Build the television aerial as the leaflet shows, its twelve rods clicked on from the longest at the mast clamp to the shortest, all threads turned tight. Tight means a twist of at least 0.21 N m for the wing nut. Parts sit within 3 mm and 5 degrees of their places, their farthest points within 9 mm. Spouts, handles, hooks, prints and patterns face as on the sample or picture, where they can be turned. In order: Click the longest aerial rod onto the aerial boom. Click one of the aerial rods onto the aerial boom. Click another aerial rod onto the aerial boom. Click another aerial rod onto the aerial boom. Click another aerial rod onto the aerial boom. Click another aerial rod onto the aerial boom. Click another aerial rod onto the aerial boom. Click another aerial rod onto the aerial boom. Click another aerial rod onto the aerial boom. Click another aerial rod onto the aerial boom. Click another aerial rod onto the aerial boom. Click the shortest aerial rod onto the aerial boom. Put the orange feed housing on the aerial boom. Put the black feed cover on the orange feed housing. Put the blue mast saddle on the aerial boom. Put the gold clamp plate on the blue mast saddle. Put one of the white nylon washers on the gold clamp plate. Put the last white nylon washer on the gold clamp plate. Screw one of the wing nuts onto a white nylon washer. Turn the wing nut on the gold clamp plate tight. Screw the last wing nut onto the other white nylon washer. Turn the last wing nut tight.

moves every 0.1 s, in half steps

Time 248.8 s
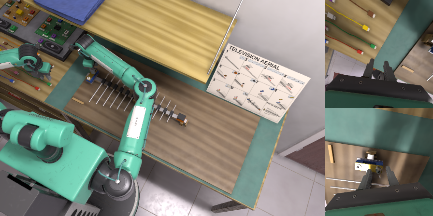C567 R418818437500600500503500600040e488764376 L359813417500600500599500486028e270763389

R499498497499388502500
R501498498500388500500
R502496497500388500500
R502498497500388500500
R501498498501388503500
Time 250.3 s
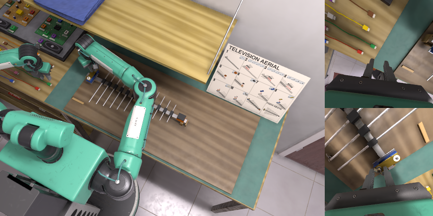C567 R418818437500600500420500439015e488764376 L359813417500600500599500486028e270763389

R502498497
hold
R502498497500502500500
R502500497500516500500
R502500497500536500500
R502500497500566500500
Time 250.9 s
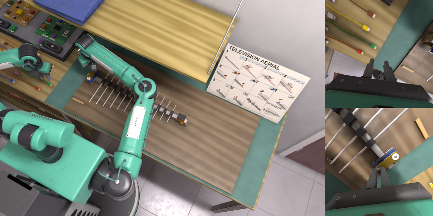C567 R418818438500600500413500450011e488764376 L359813417500600500599500486028e270763389

R502500497500592500500
R502500497498606499500e496512499
R501500496498610499500
R501500496500610500500
R499500497501610498500
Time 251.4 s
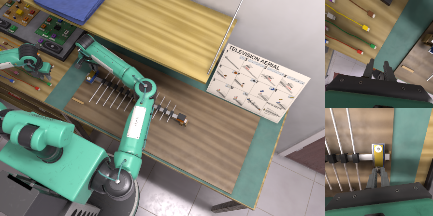C567 R418818438500600500408500540011e488765376 L359813417500600500599500486028e270763389

R499500497498610499500
R499500497500610500500
R499500497501610498500
R499500497501610498500
R499500497500608500500
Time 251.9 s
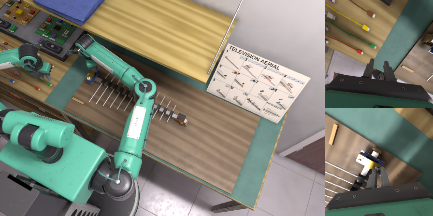C567 R418818437500600500485500599011e488765376 L359813417500600500599500486028e270763389

R499500497500608500500
R499498497500610500500
R499498497501610498500e494508501
R499498497501610498500
R500498500500610500500
